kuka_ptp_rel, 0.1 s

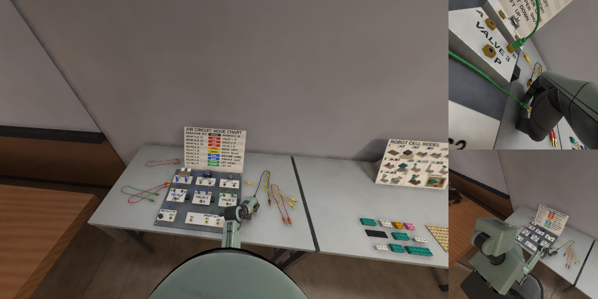R joints 4 -8 104 -32 -62 13, 513 -134 1, -7 -40 -91, 95 -30 6, 2, tips 21 40 128, 24 70 130, 8 53 89, -13 49 79. Torso joints 755. Base. Head 3 44. Camera 111 4 889, 72 4 -70, 5 -100 0

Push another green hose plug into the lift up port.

PTP_REL {A1 0.02, A2 -0.09, A3 0.72, A4 0.19, A5 -0.50, A6 -0.38}
GRIP(0.0)
SET_thumb({thumb_x 1.0, thumb_y 7.2, thumb_z -4.2})
SET_index({index_x 0.9, index_y -7.1, index_z -4.1})
SET_middle({middle_x 0.0, middle_y -1.0, middle_z -1.0})
SET_ring({ring_x 0.0, ring_y 0.0, ring_z -2.0})
